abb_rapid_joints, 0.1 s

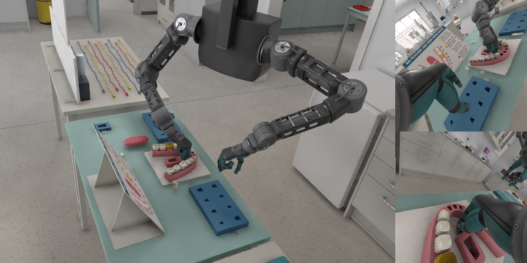R joints 18 33 -58 105 64 -57 -51, 323 -9 37, -1 7 -100, -11 99 7, 0, tips 14 44 124, 16 55 126, 7 44 68, -10 41 61. L joints 58 81 -85 120 90 -35 -30, 414 271 174, 1 0 -100, -50 86 0, 28, tips 15 -17 124, 15 -77 125, 6 -43 74, -10 -40 66. Torso joints 468. Base. Camera 1443 750 1082, -71 -44 -55, -58 81 9
T_ROB_R: MoveAbsJ [17.7,33.3,-57.9,104.8,63.7,-56.8,-51.3], vmax, fine, tool0;
T_ROB_R: g_MoveTo 0.0;
T_ROB_R: Set_thumb [14.3,44.2,124.1];
T_ROB_R: Set_index [16.1,54.6,125.8];
T_ROB_R: Set_middle [6.5,44.1,68.0];
T_ROB_R: Set_ring [-10.1,41.2,60.6];
T_ROB_L: MoveAbsJ [58.1,80.9,-85.2,119.6,90.1,-35.0,-29.9], vmax, fine, tool0;
T_ROB_L: g_MoveTo 27.9;
T_ROB_L: Set_thumb [15.1,-17.0,124.3];
T_ROB_L: Set_index [15.2,-76.6,125.4];
T_ROB_L: Set_middle [5.9,-43.2,74.3];
T_ROB_L: Set_ring [-9.9,-40.2,66.4];
Set_torso [467.8];
Set_base [0.0,0.0,0.0];

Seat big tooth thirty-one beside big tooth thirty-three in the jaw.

T_ROB_R: MoveAbsJ [16.5,34.3,-57.3,106.1,61.7,-55.8,-48.5], vmax, fine, tool0;
T_ROB_R: Set_thumb [16.3,52.2,121.1];
T_ROB_R: Set_index [18.1,43.6,121.8];
T_ROB_R: Set_middle [6.5,44.1,67.0];
T_ROB_R: Set_ring [-10.1,41.2,59.6];
T_ROB_L: MoveAbsJ [58.1,80.9,-85.2,119.6,90.0,-35.1,-29.8], vmax, fine, tool0;
T_ROB_L: g_MoveTo 28.1;
T_ROB_L: Set_thumb [15.1,-16.8,124.3];
T_ROB_L: Set_index [15.1,-76.7,125.4];
T_ROB_L: Set_middle [5.8,-43.2,74.4];
T_ROB_L: Set_ring [-9.9,-40.2,66.7];
